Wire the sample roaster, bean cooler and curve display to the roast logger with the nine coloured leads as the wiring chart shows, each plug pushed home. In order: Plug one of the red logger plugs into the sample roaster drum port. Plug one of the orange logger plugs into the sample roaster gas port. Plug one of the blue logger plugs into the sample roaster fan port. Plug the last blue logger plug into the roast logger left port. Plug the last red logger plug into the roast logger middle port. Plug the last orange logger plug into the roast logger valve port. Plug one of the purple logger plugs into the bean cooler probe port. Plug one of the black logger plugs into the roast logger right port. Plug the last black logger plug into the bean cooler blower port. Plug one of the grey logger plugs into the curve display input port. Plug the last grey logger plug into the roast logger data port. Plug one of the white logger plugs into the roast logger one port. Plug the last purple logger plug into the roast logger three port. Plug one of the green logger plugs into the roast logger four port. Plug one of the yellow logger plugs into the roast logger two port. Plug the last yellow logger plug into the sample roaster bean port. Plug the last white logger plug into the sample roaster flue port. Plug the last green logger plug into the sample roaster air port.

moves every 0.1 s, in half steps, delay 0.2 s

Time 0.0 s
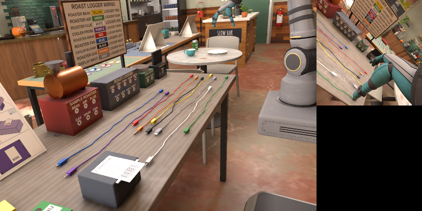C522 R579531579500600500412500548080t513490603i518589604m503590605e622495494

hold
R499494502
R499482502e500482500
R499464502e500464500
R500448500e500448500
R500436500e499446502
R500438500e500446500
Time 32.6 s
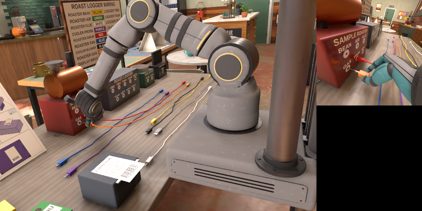C522 R425601468449581527547500588003t513527604i513548606m506538553e491507428

R487498507
R491498506
R495498504
Rt503514496
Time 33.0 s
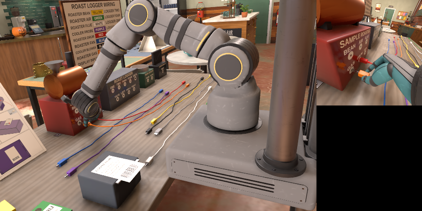C522 R423601470449581527547500588003t512527604i513548606m506538553e490508428

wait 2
R495500504t504521491i504479490
R489500504t505529486i506472484
R486500505i506471484
R484498505t505529486i506470484
R481500505
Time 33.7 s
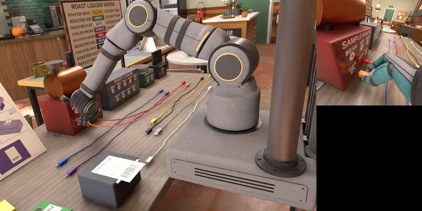C522 R422601470449581528547500588002t512528604i513548606m506538553e490509428

R482500504t506528486
R482500504
R480500507
R476500509
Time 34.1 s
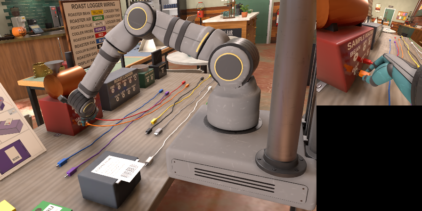C522 R420601470449582528547499588001t512529604i513549606m506538553e489511428

R473500512
R473500512
R476500512
R478500506
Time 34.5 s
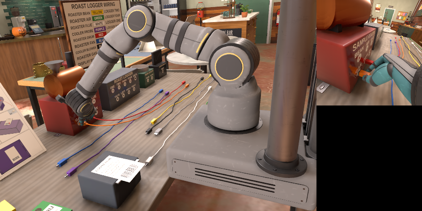C522 R417601471449582528547499588001t512530603i513549606m506538553e488513429

R479500501t505526487i507468481
R484500501
R488502503
R490502503
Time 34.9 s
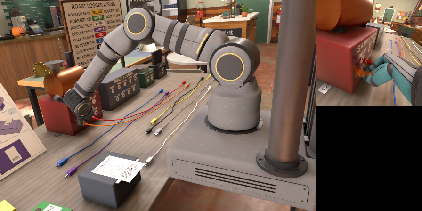C522 R416601472450582528548499588001t509531603i513550606m506538553e488514429

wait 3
R492500504t503514495i503482493
Rt500501500i500499500
R494500505t500499500i500501500
R497502508t501498500i500501500
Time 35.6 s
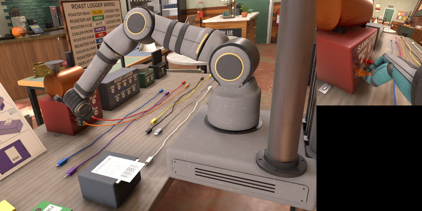C522 R416601472449581528547500588001t508530603i513551606m506538553e488513429

R502502507t501498500i500501500
R508498503t501497500i500502499
R511486499t502491501i500508499m500500502
R518472493t504490501i500506499m500499506
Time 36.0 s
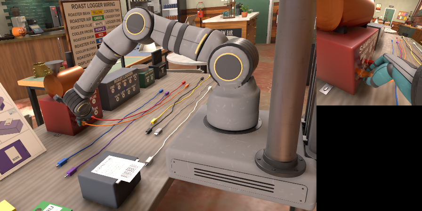C522 R416601472449581528547500588006t509527603i513553607m506538553e488513429

R529450485500498500500t504492501m500500505
R540438478503494502500t502499501m500500505
R533448470510484507500i500499500m500500502
R521470466517472511500m500500502
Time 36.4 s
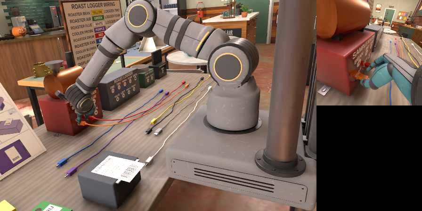C522 R420595470448581527546499589017t512518604i513559606m506537558e492505428

R510490464523466513500m500500502
R504500465525462514500e503488487
R504504468526462515500
R503506467525462517500m499500502
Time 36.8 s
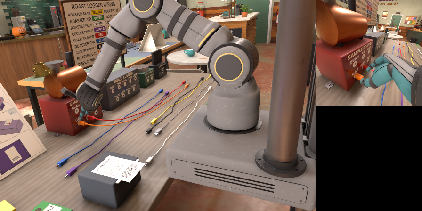C522 R422591465438574527530491595014t512520605i513558606m506537561e494499424

R503508467523460515500
R501506466523458513500
R501506463520456510500
R501506463517456508500
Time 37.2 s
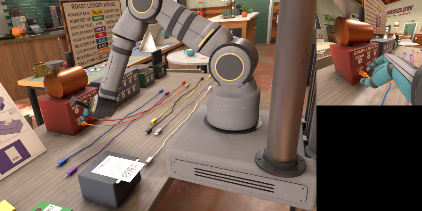C522 R422591459427565521509479597014t512520605i513558606m505537562e493500424

R501506463513454503500
R500504464510452497500
R500504464506452492500
R500504464503452490500
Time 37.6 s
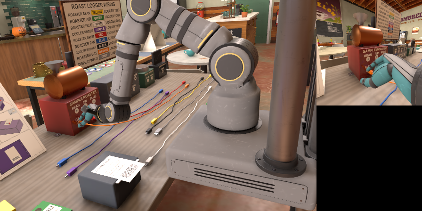C522 R422592452422562507484470594014t512520605i513558606m505537562e493500424

R498502466500454487500
R498502466499454484500
R498502466497454480500
R497502468496456479500
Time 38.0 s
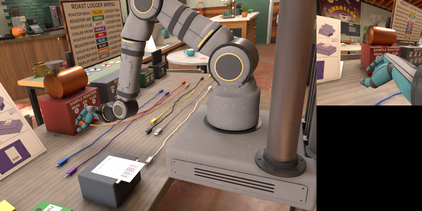C522 R422593445427567486458471586014t512520605i513558606m505537562e496498426

R497502468493458477500
R496500469494458475500
R496500469492458474500
R495500471493460472500
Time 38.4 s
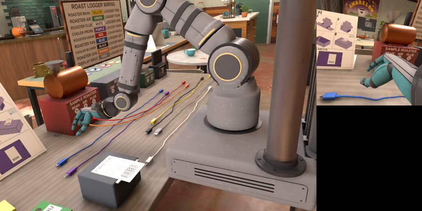C522 R422594439442575468435481573014t512520605i513558606m505537562e500495428

R497502475492464474500
R496502479495470476500
R498502483496476482500
R499500489497484488500
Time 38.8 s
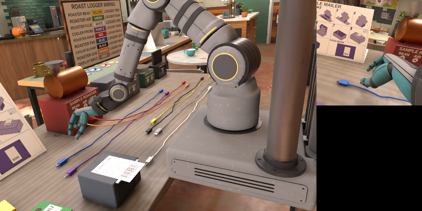C522 R422594433462581454419494558014t512520605i513558606m505537562e504494432

R499498494498490493500
hold
hold
R500500500
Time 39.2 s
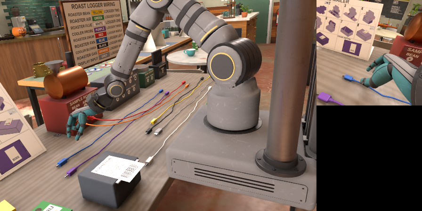C522 R422594432470582451414500551014t512520605i513558606m505537562e505495436

hold
hold
R496508492500498500500
R489516484500496500500
R483528472500494500500
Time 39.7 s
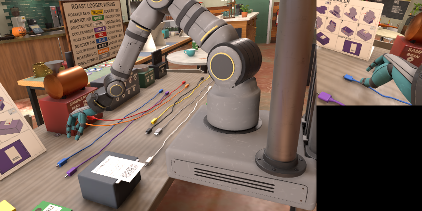C522 R422595431471582451414500551014t512520605i513558606m505537562e505495436

R477536465500492500500
R475542461500492500500
R475544461500492500500
R480542467500494500500
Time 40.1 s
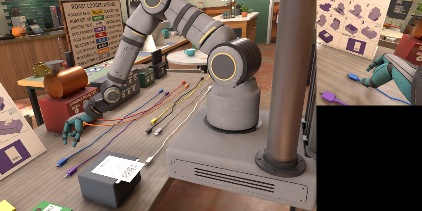C522 R418600426473582449412500547014t512520605i513558606m505537562e500500435

R485538473500496500500
R489532481
R493526487
R496518492
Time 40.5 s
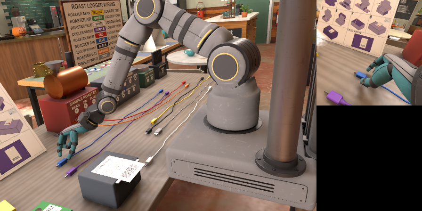C522 R415607421474582449411500545014t512520605i513558606m505537562e495505434

hold
hold
hold
Rt501504500i500496500
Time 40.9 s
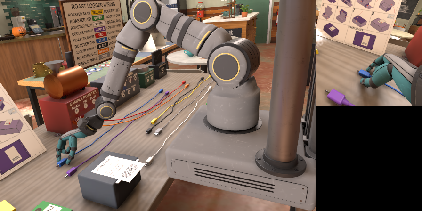C522 R415609420474582449411500545014t512520605i513558606m505537562e494507433

R500500500t500506500i500494500
R500502500i500494500
Rt500506500i500494500
Rt500506500i501494500
R499500502t500506500i501493500
